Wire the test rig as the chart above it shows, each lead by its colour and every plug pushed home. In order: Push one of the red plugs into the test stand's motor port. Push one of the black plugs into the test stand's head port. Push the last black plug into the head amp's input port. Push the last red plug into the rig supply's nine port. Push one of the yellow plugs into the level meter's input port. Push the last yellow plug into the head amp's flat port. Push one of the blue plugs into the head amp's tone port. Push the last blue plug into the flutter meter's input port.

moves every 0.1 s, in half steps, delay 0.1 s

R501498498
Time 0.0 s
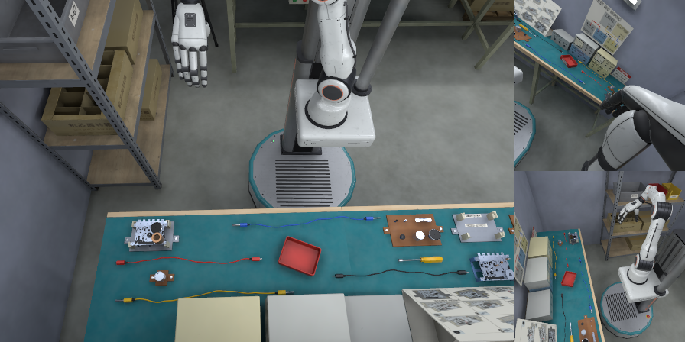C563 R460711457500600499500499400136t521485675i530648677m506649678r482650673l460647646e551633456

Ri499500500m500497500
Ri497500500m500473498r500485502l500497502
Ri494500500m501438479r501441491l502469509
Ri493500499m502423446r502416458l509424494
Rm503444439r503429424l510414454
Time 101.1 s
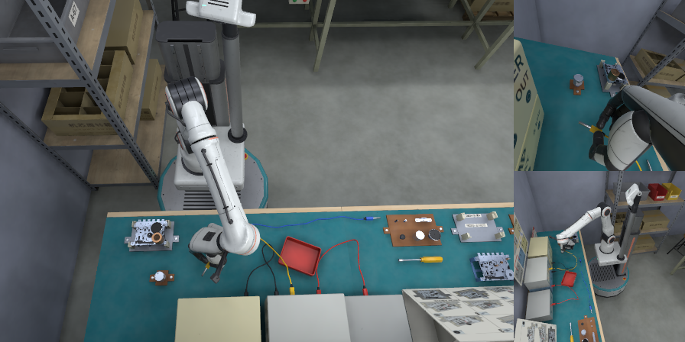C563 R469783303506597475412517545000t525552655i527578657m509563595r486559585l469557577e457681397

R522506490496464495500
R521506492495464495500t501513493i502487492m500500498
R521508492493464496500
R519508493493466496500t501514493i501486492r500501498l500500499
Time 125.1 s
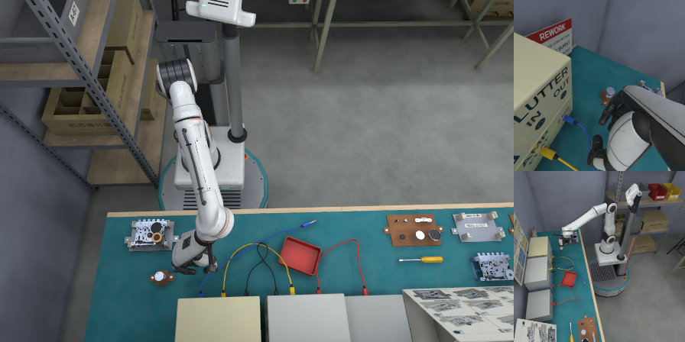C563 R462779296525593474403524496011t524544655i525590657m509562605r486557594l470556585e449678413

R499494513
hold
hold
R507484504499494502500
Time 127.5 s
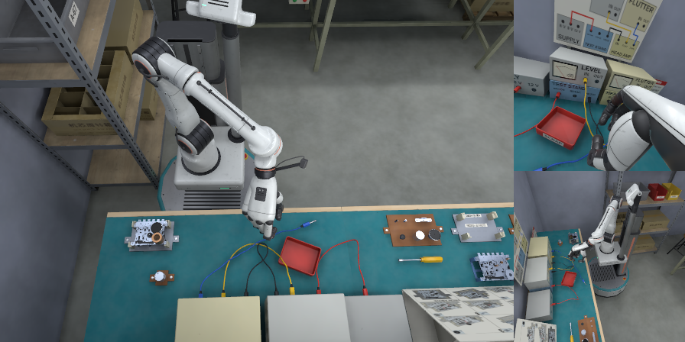C563 R525762331526595482469491405011t524544655i525590657m509562605r486557594l470556585e430680431

R550544524497462503500
R548548522494464502500
R546554523494464502500
R538554518496466501500
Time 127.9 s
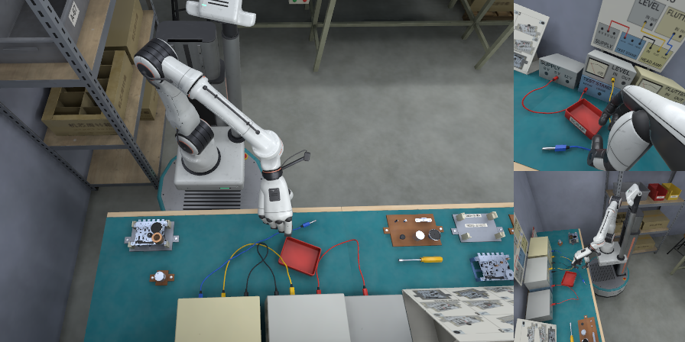C563 R537771336528595486497486401011t524544655i525590657m509562605r486557594l470556585e432679428

R531552514496470501500
R522542511498478501500
R512524505499488498500
R502512501499494498500
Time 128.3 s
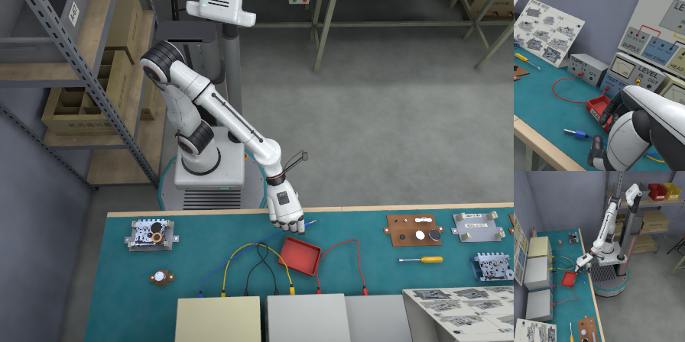C563 R545782340528595489520483403011t524544655i525590657m509562605r486557594l470556585e438678425

hold
hold
hold
hold
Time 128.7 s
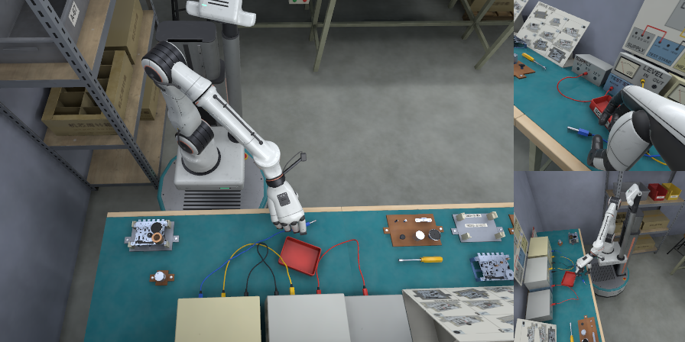C563 R545784340529595490522483404011t524544655i525590657m509562605r486557594l470556585e438678425

hold
R498498499
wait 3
R508508498
R518518497500502500500
R526530497
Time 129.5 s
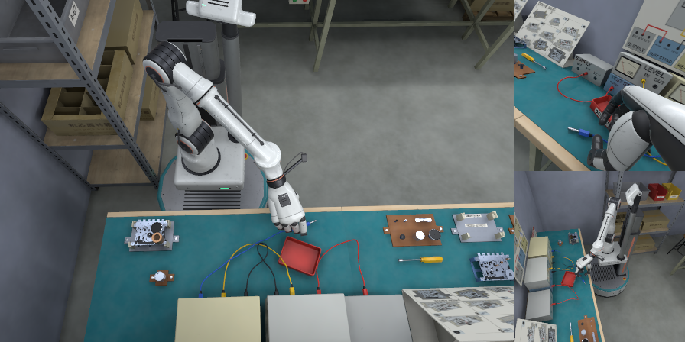C563 R547785340529595489522483404011t524544655i525590657m509562605r486557594l470556585e439678424

R530538496499502498500
R520536499
R506526500
R498514501
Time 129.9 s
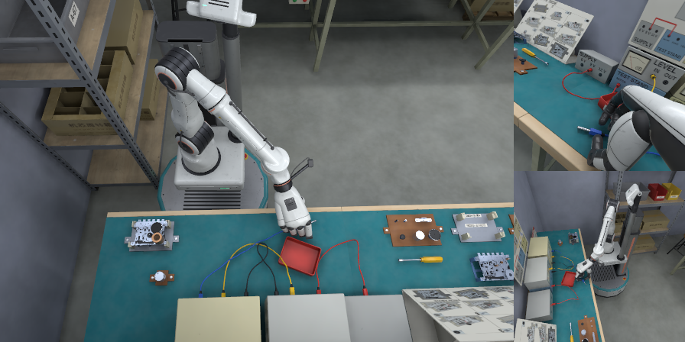C563 R552793339529595489521483404011t524544655i525590657m509562605r486557594l470556585e448678419

R498510501t500502500i500497500
R498506501t500504500i500495500
Ri501495500
R498506499i501494500
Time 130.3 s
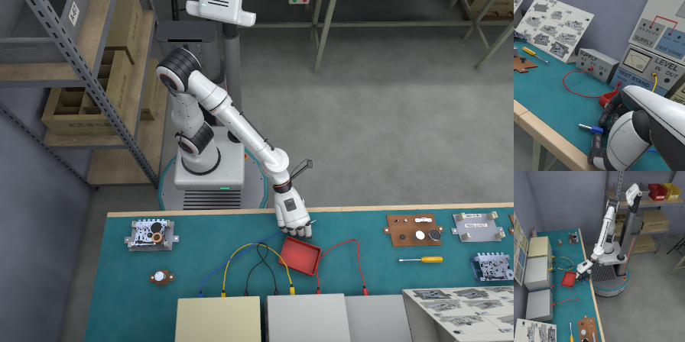C563 R552794339529595489521483404006t525546654i525587657m509562605r486557594l470556585e450678418

Rt500502501i501495500
Ri501495500
Rt499502501i500494499
Rt499502501i499500499
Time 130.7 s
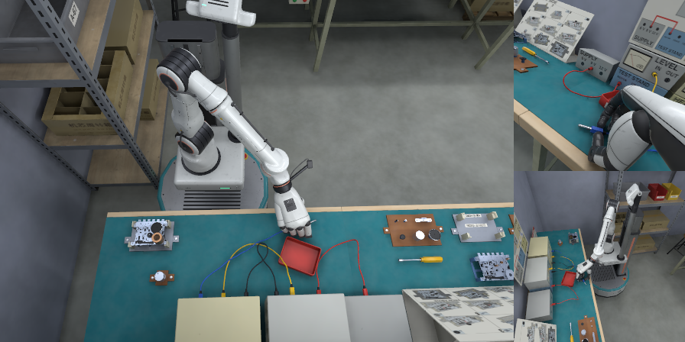C563 R552794339529595489521483404001t525549654i526581657m509562605r486557594l470556585e450678418

Rt499499501
R498502499t500504499i501494497m500500498r500501498l500500498
R498490499t500503499i501494498m500500496r500500496l500500497
R496476499500500500500t500501500i501496499m500500496l500500497
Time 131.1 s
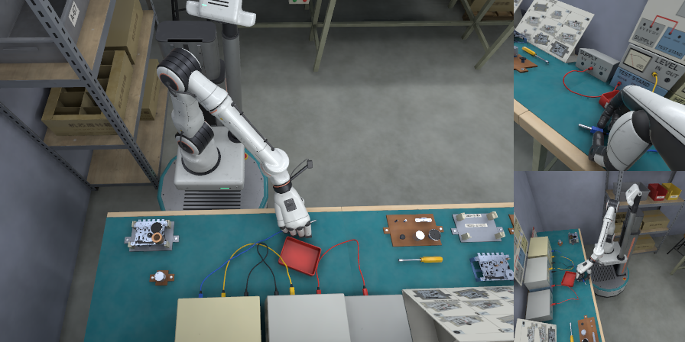C563 R552794339529595489521483404000t525550654i526579656m509562604r486557593l470556584e450678418

R489462499504502501500t500503499i501496499m500500497r500501497l500501497
R483460498509506502500t500504499i501495499m500500496r500501497l500501497
R479466498513508501500t500505498i500495498m500500496r500501497l501501497
R473476499517510502500t500506498i501494497m500500496r499501496l501501497
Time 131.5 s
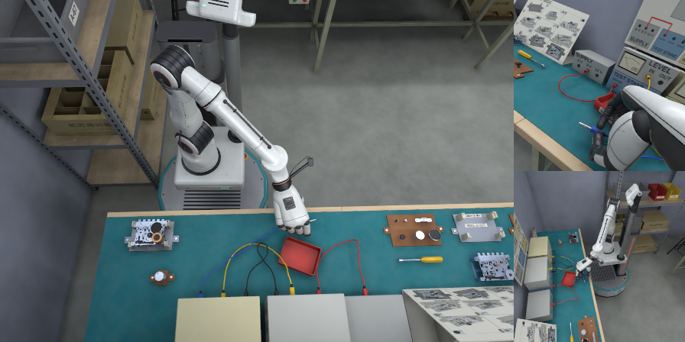C563 R549787339528596492518487403000t525550654i527578657m509562599r486558588l469557580e445678420

R466478497521514502500t500507497i501493496m500501497
R462476498526514503500t501508497
R455476496528516503500i501492496
R451474495530518502500t501509496i502491495
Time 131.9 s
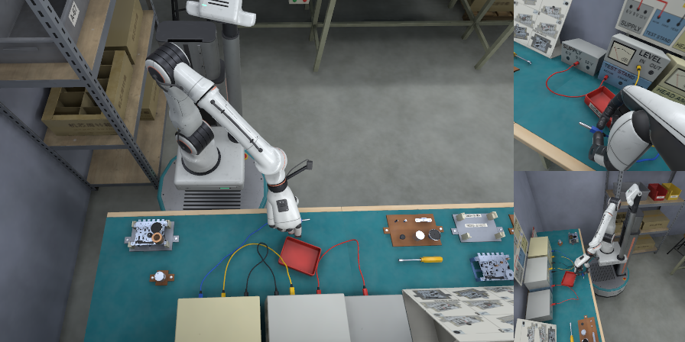C563 R542782339527596506508504400000t525551654i526578657m509563596r486558585l470558577e441678423

R446472494530520504500t501510496
R446474492526522505500i502490495
R443472489518528503500t501511495i502489494r500501499l500500499
R441472487509534502500
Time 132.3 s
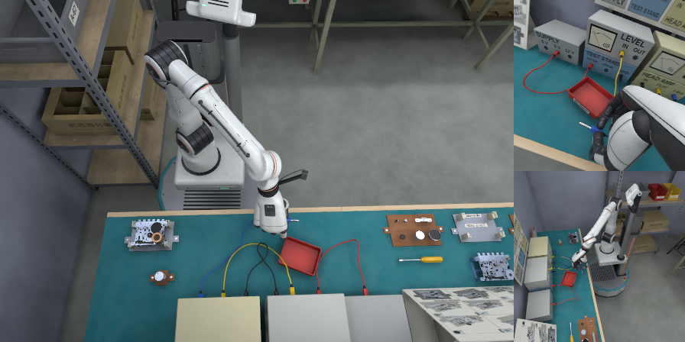C563 R531777339528594521491524403000t525551654i526578657m509563596r486558585l470558577e440678426

R440474485505536503500t501512495i502488494m500500499
R441476483503536503500
R443476480501538504500t501513494i502487493m500500498r500501499l501500499
R443476482499538504500
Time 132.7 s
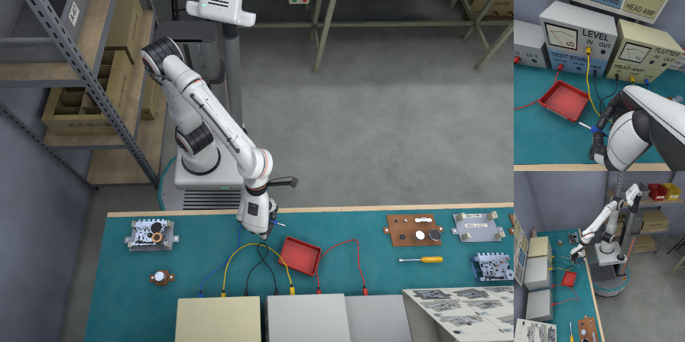C563 R519771335533593516465527410000t525551655i526578658m510563595r486559584l469558576e436679431

R445476482499538504500t501514493i503486492m500500498r500501498
R445476480499538502500
R447480479497538503500t501515492i503485490r500500498l500501499
R448482477497538503500
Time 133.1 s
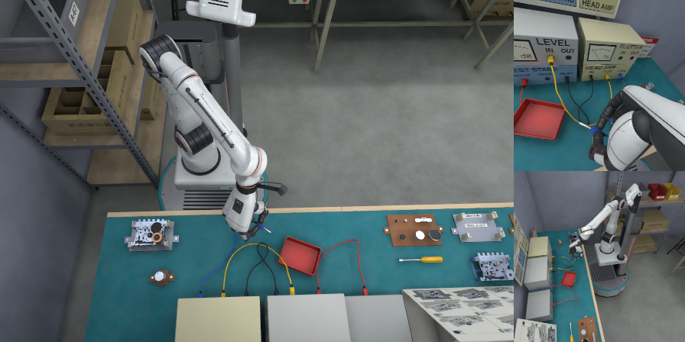C563 R509766331536593506444527422000t525551655i527577658m510563593r486560583l470558575e435680434

R447484473499538502500t502516492i504484490m500501498l500501499
R445486467499538502500
R445490457499538502500t502517491i504483489r499501498l500500499
R443494451499538504500
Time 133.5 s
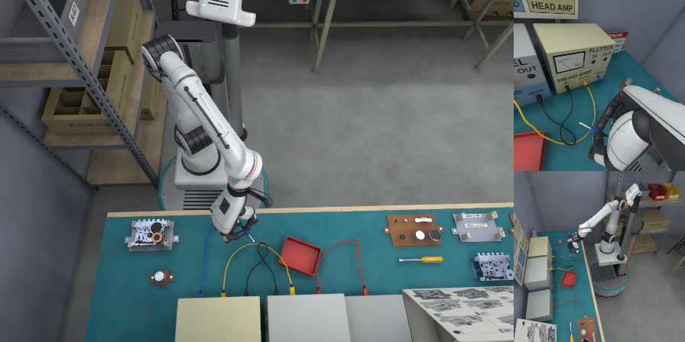C563 R496763324535593494422526443000t525551655i526577657m510564591r486560582l469559574e436680434

R443496445501538504500t502518490i504482488m500500499l501500499
R443498443501538502500
R445500443501538502500
R445498445499538504500
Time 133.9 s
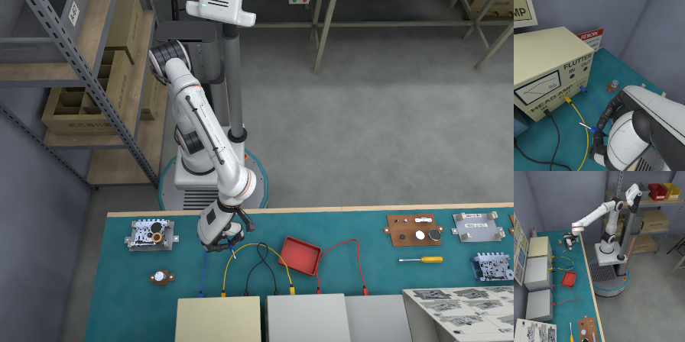C563 R484762312532594486409526467000t525551655i526577657m510564590r485560580l469559573e442678428

R450498447499536504500
R456498452499532502500
R466500466499522502500
R478500481501514502500
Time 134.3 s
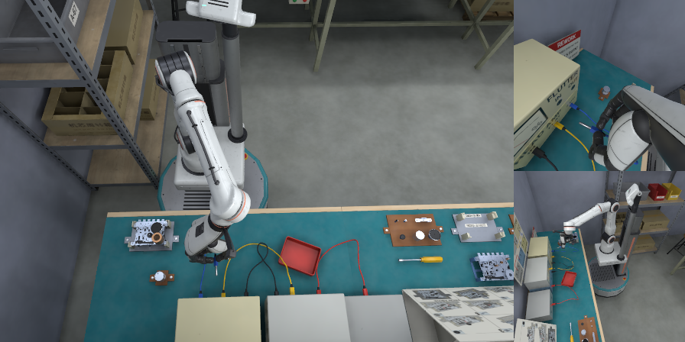C563 R475762302527594479404525489000t525551655i526577657m510564590r485560580l469559573e448678417

R489498491
R495498497498502501500t501514493i503486491m500500498r500501498l500501499
Rt501512494i502488493
Rt500508496i501491495l500501499
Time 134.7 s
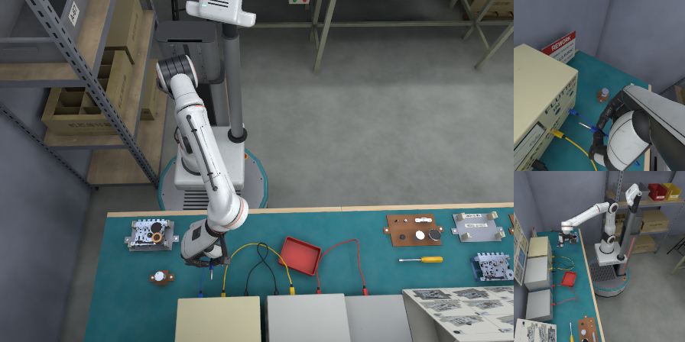C563 R472762299525594478403525495000t526551655i527577657m510564589r485561579l469559572e449678414

hold
hold
Rm500500501
R498500494
R499500482
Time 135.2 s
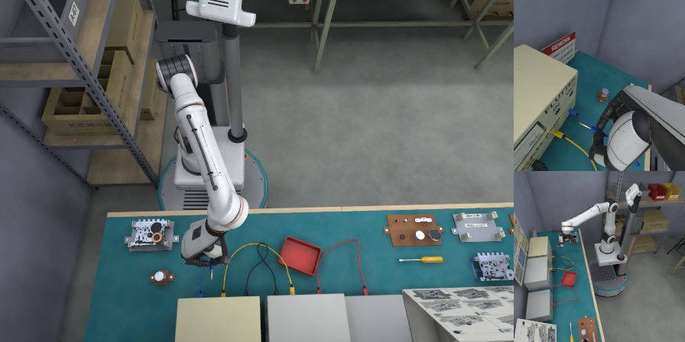C563 R472762298525594477403524495000t525551655i526577657m510564588r485561579l468560572e449678414

R501500466500502500500
R501500452502504499500
R501502452t501510496l501499500
R500500461500502500500t501511495i502489494
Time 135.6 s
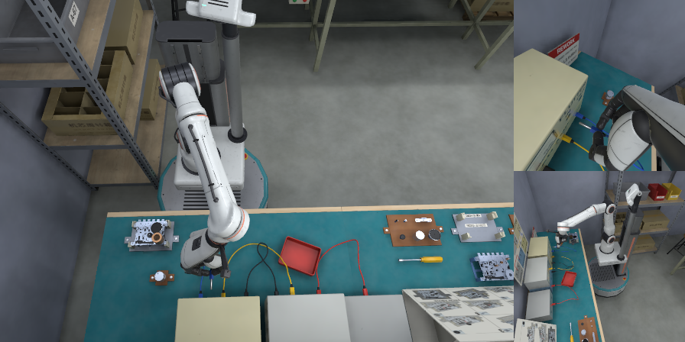C563 R472762290525594478403525497000t525551655i526577657m510564589r485561579l468560572e451679407

R499498473t502513493i503487492
R499498482498500501500t501515492i503485491
R499498488t502514493i503486492
R498498494t501510495i502490494m500501499l500501500
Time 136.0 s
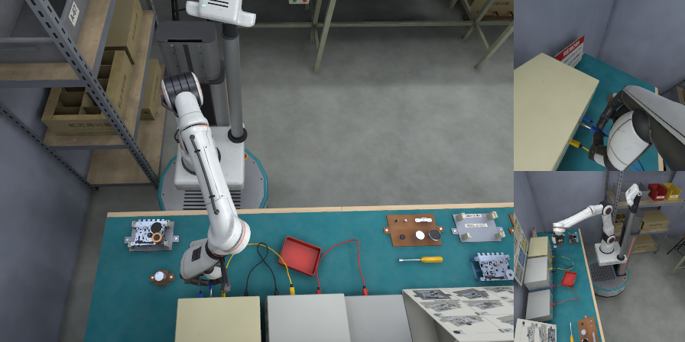C563 R472762284524595478403524498000t525551654i526577657m510564589r486561579l469559572e454680400

Rt501508496i502492495
R498498501l501500500
hold
hold
hold
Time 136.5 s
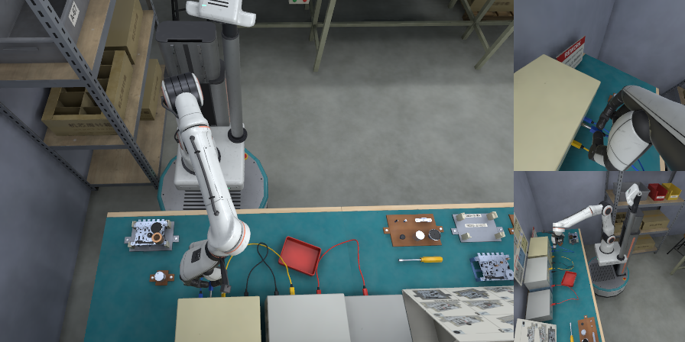C563 R472762283524594478403524497000t525551654i527577657m510564588r486561579l469560572e454680400

hold
Rm500499501
R499498502
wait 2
R499498498
R500498494
R499498488
R500500484
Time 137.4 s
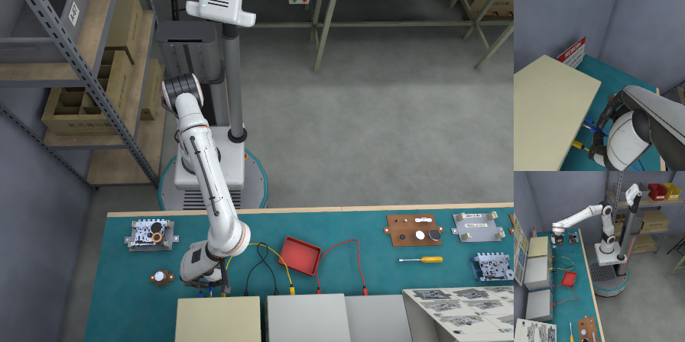C563 R473762283524594478403524497000t525551654i527577657m510564589r486561579l469560572e454680399

R499498480t501510496i501491495
R499498480t502511495i502489494
R499498480t502513494i502487493
R500498477t504515493i503485491
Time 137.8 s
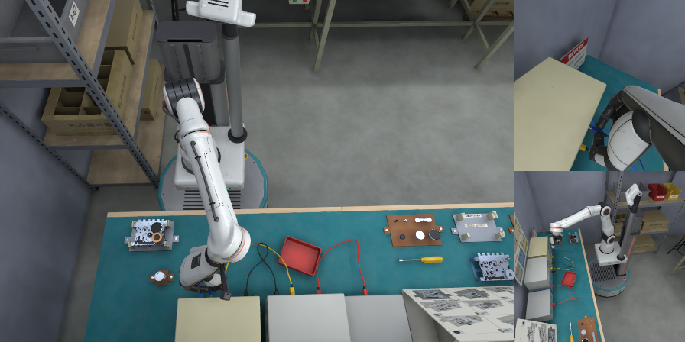C563 R473762279524595478403524498000t524551654i526578657m510564589r486561579l469560572e455681396

R499498475t504517492i503483490
R500498477t505518491i504482489
R499498482
R499498488
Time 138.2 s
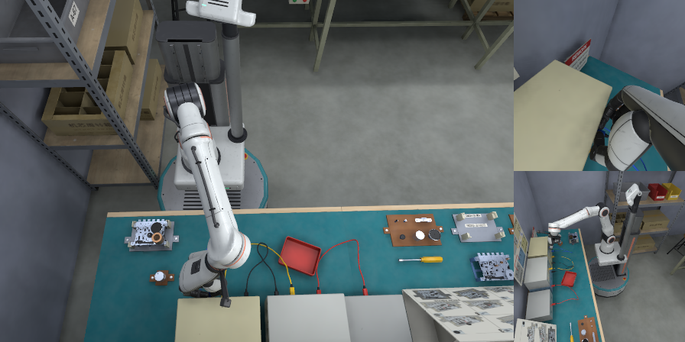C563 R473762276524595478403524498000t523551654i526578657m510564589r486561579l469560572e456683392

R499498488
Rt504518491
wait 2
R498498492t503509496i502490495
R498498499t501500500i500499500l500500501
R499498502t501499500i500501500l500500501
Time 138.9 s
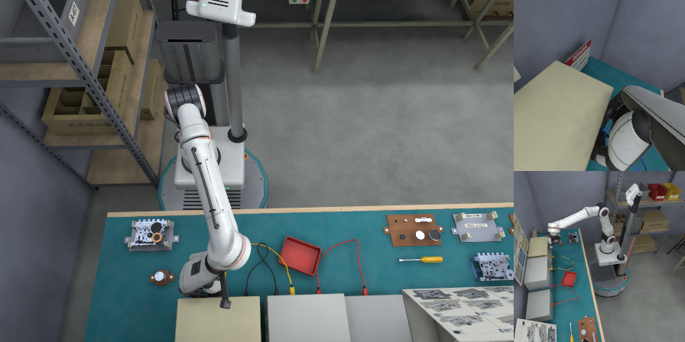C563 R473762275524594478403524498000t521552654i526578657m510564589r486561579l469560572e456683392

R499496513t501498500i500502500l501500500
R499484534t500498500i500503500l501500500
R496466553t500497500i500503500
R496454569t501492500i499510499m500499506r500498505l501497503
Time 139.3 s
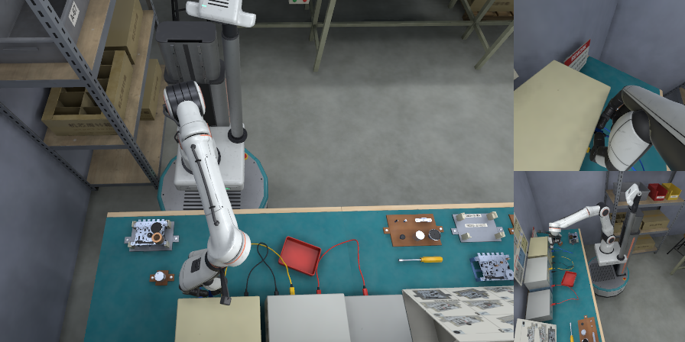C563 R473761278524594478403524498001t522550654i526581658m510564589r486561579l468560572e455681395

R497456578t502494500m499499508l500498504
R497466563t502497500i499506499m499499508r500497510l501497508
R496480538m499500509r500499506l501499504
R498492517m500500508l502497505
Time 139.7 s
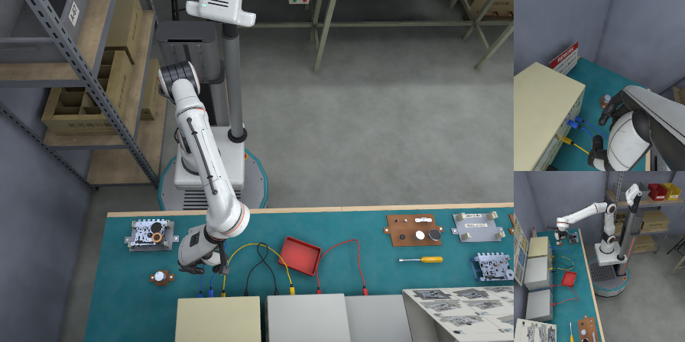C563 R472752293524594476403524497012t524543654i525590657m509563596r486559585l469557577e451678409

R500496506m500499505r500500503l501499504
Rm500500503
Rm500500502r500500503
R499496502t500497500i500503500r500500503l500501502
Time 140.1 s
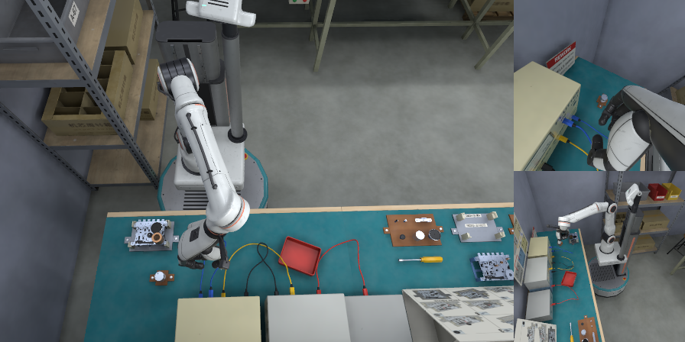C563 R472751295524594478403524497011t524544654i525590657m509562604r486558591l470555582e450678411

R497480513t499491500i499508499
R498460530t498486504i498513503r500499502
R501442549t497485511i497513510
R506436567
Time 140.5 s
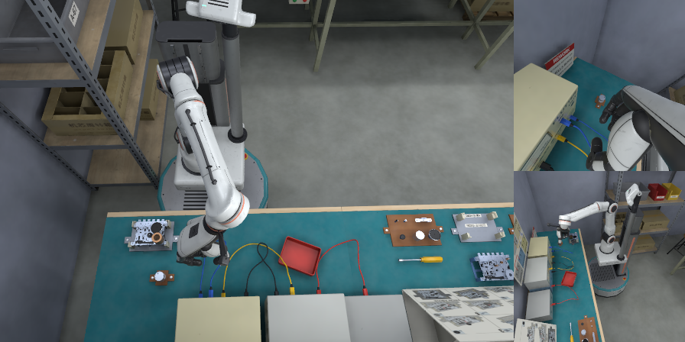C563 R472747298524594478403524497023t523536655i524598657m509562605r486558594l469556584e449678414

R515458585t498496506i499504506
R526490594
R531510591
R529516581
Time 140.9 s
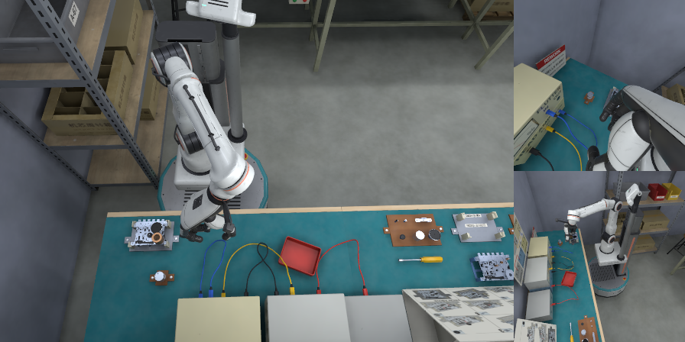C563 R475738315524594477403524497037t521526665i522607667m509562605r486557594l469556584e443678427

R521514561t501499500
R512510536
R505504517
hold
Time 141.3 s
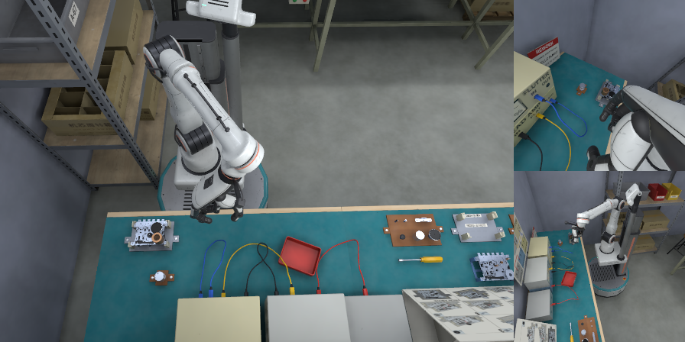C563 R480741328524594476403524497037t522526665i522607667m509562605r486557594l469556584e437679433

hold
hold
hold
hold
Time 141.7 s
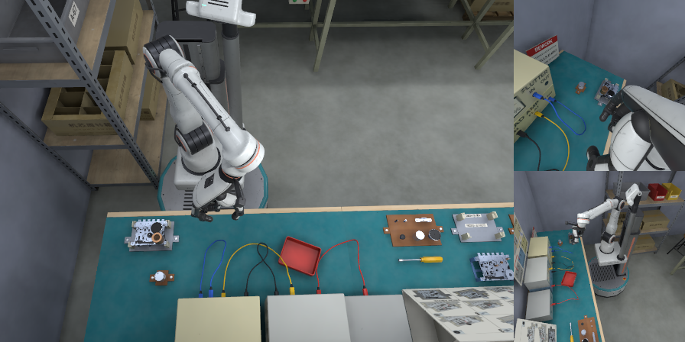C563 R480741329524594478403524497037t522526665i522607667m509562605r486557594l469556584e437679433

R499502498
hold
hold
hold
hold
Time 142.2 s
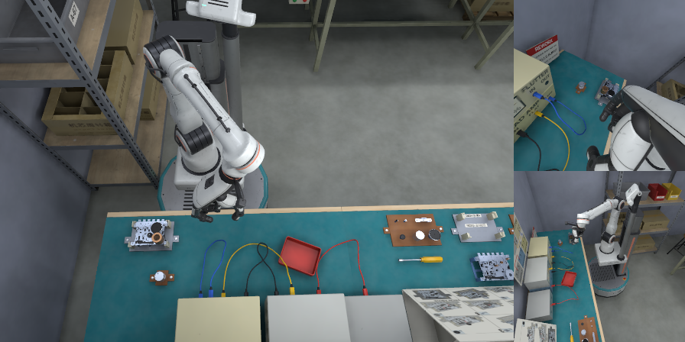C563 R481741329524595478403524497037t522526665i522607667m509562605r486557594l469556584e437679433

hold
hold
hold
hold
